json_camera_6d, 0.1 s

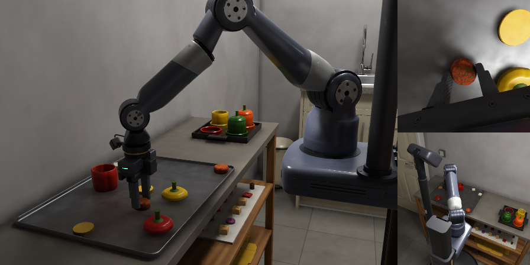R -148 171 974, 4 96 28, 38 -27 88, 41. Base. Camera 461, -3 -96 -28
{"arm": {"position": [-0.148, 0.171, 0.974], "rotation": [-0.923, -0.077, 0.377, 0.383, -0.275, 0.882], "gripper": 0.041}, "base": [0.000, 0.000, 0.000]}

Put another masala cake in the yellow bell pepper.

{"arm": {"position": [-0.148, 0.171, 0.973], "rotation": [-0.923, -0.079, 0.377, 0.383, -0.267, 0.884], "gripper": 0.038}, "base": [0.000, 0.000, 0.000]}
